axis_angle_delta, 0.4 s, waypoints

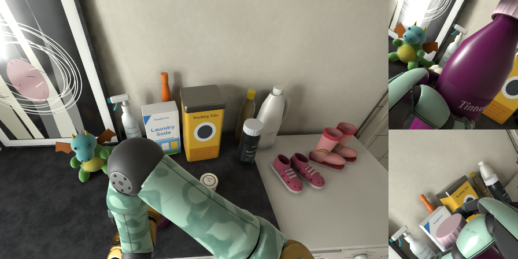R 424 -212 294, 98 -17 -14, -17 -99 0, 68, tips 12 -1 104, 17 80 105, 4 79 105. L 409 -209 151, -7 -96 -26, -100 7 1, 57, tips 13 -8 105, 17 -78 107, 3 -77 106. Camera 113 -66 717, 50 -56 -67, -75 -67 0

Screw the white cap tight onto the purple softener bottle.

right position: 0.0 0.0 0.1; rotation: 0.09 0.82 -0.57 0.1; gripper: 5.6; thumb: 0.0 0.7 0.0; index: 0.0 -0.4 0.0; middle: 0.0 -0.6 0.0
left position: 0.0 0.0 0.0; rotation: 0.76 -0.65 -0.09 0.1; gripper: 5.3; thumb: 0.0 0.1 0.0; index: 0.0 -0.1 0.0; middle: 0.0 -0.1 0.0
